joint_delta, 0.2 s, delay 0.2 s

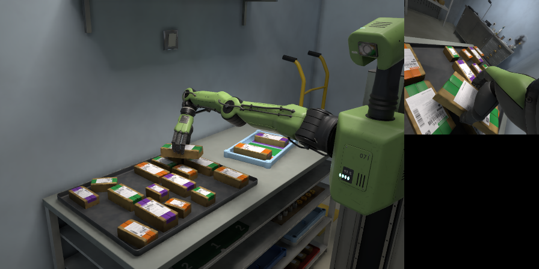R joints -56 89 7 103 57, 171 -727 874, 7 -4 -100, 80 60 3, 65, tips 15 5 125, 21 85 125, 4 86 125, -13 86 122. Torso joints 556. Base. Camera 942 427 1438, -56 -75 -34, -80 59 2

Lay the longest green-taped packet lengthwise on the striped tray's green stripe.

R501498495506499485t501516499i500491499m500495499r501499500 B401505444
